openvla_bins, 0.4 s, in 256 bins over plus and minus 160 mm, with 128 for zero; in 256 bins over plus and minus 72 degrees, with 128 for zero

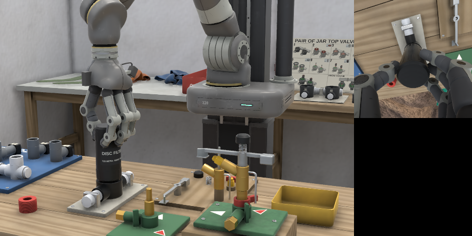R -161 37 1264, 1 98 21, 76 13 -64, 52, tips 0 -38 175, 30 21 177, 0 37 178, -30 23 178. Camera 456, -1 -98 -21

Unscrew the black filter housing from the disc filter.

128 128 128 127 91 120 62 128 128 128 128 128 128 128 128 128 128 128 128
